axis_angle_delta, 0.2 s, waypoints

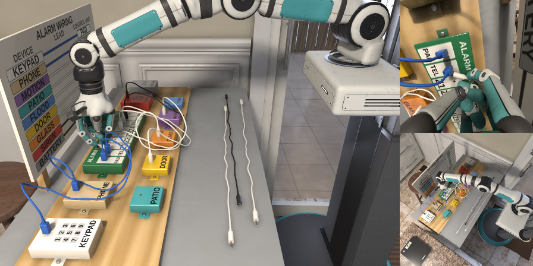R 788 156 907, 2 4 -100, 41 -91 -2, 21, tips 0 32 87, 14 -5 146, -5 -9 126, -8 11 147, 18 5 103. Base. Camera 459 944 1377, 4 -87 -49, -100 -4 -1

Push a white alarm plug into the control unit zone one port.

position: -0.1 0.0 -0.9; rotation: -0.70 0.72 -0.01 0.1; gripper: 2.6; thumb: 0.0 -0.4 1.3; index: 0.0 0.0 0.0; middle: -0.8 -0.8 -1.5; ring: 0.0 0.0 0.0; little: 0.2 0.2 -1.0
base: 0.0 0.0 0.0
